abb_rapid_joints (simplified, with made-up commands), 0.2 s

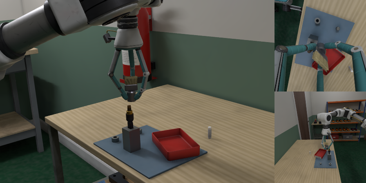R joints -38 121 48 102 -68 86 -124, 492 -297 167, -1 0 -100, 92 -38 -1, 22, tips 0 -17 199, 15 9 199, -15 8 199. Torso joints 282. Base. Camera -216 -1017 476, 68 67 -28, 69 -72 -5
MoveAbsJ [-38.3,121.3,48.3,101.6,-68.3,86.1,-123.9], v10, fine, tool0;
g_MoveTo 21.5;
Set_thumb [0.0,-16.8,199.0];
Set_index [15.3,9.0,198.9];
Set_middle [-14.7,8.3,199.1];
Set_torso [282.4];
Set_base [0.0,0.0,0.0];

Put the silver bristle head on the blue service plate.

MoveAbsJ [-42.6,126.8,46.3,98.2,-67.5,79.5,-94.5], v200, fine, tool0;
g_MoveTo 6.9;
Set_thumb [0.0,-8.3,196.5];
Set_index [4.1,1.9,194.9];
Set_middle [-4.3,1.0,195.2];
Set_base [0.1,0.1,0.0];
